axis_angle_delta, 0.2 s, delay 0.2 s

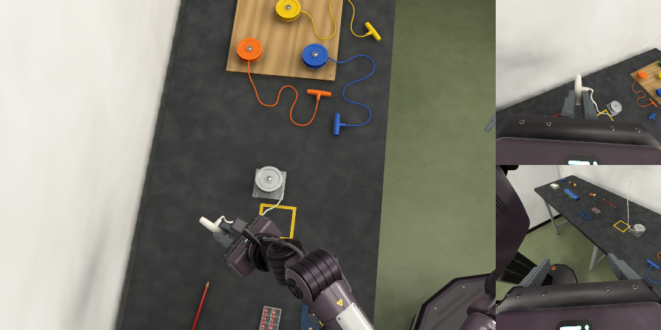R 320 -56 317, -11 77 -63, 99 17 2, 110. L 516 570 408, 75 18 -64, 24 -97 0, 12. Camera 53 776 1854, 35 -21 -91, -61 -79 -5

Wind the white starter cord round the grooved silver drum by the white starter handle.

right position: 0.0 0.1 0.0
left position: 5.6 6.1 -3.3; rotation: 0.11 -0.34 0.93 7.5; gripper: 0.0
